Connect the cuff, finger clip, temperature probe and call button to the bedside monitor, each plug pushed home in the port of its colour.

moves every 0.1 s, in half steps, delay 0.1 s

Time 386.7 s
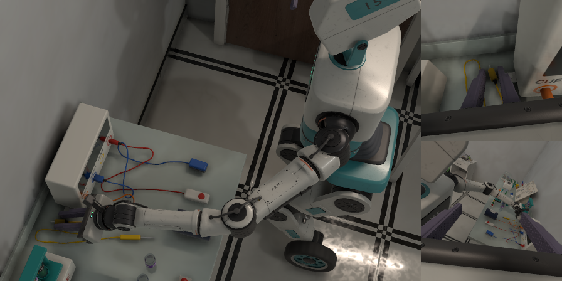C562 R549830530482533407404474509128e571879617 L404939417422560517522500598027e531885399

hold
hold
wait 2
L500500500
L503496500
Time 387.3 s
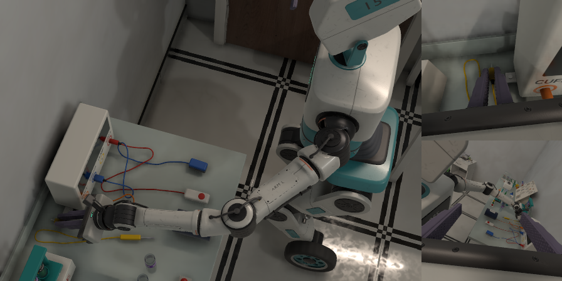C562 R549830530482533407404474509128e571879617 L404939417422560517522500598013e531885399

L516478497
L536458492
L560448486500502500500
L579446486501504499500
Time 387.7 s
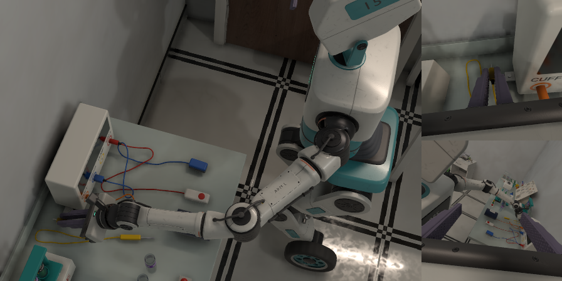C562 R549830530482533407404474509128e571879617 L408934416422560517522501598013e534882394

L591448494501506499500
L593452511501506499500
L580468544
L564482577500504500500
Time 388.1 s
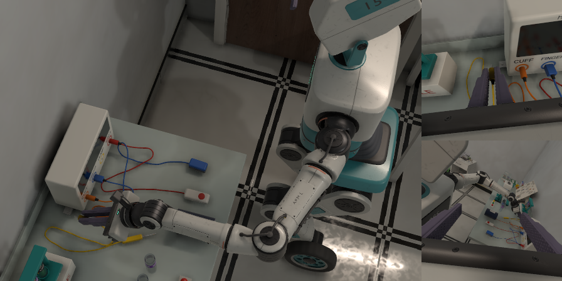C562 R549830530482533407404474509128e570879617 L426923414422560519524500597013e550876380

L550492598500504500500
L541498606
L537500607501504499500
L535502605e469502520
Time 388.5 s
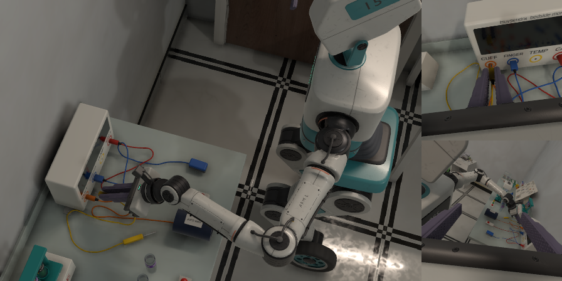C562 R549830530482533407404474509128e571879617 L438921433423560521526500596013e553876378

L534506604e462502526
L527510596500502500500e459504529
L508532568
L485550537
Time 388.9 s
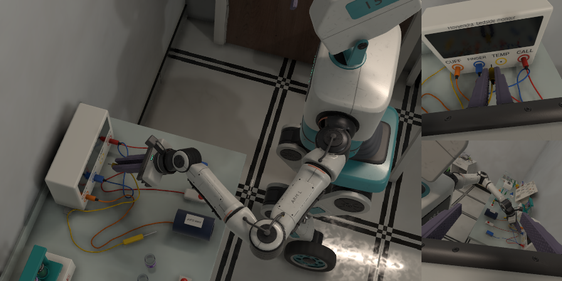C562 R549830530482533407404474509128e571879617 L446922456423560522528500596013e546877383

L475546517
L474528510
L484512503
hold
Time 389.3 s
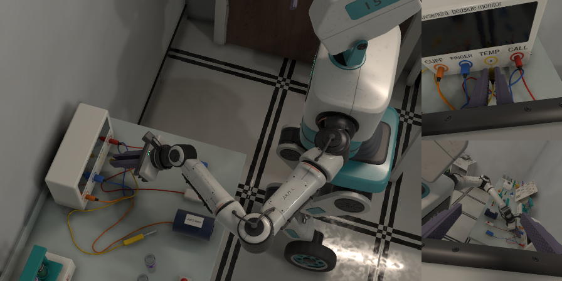C562 R549830530482533407404474509128e571879617 L441930461423560523528500596013e540880388

L500500500
hold
hold
L494498500500498500500
L489498502501496501500
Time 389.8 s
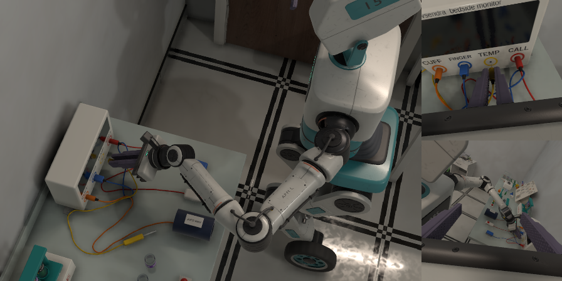C562 R549830530482533407404474509128e571879617 L441931462423560523528500596013e540881389

L486498505
L486500505
L483498505
L477496507
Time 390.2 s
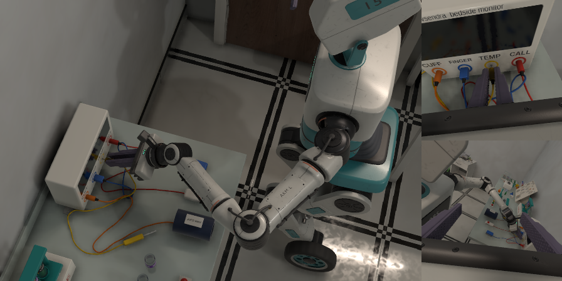C562 R549830530482533407404474509128e571879617 L438931462423560522527500596013e538881390

L471496507
L470494508
L471494507
hold
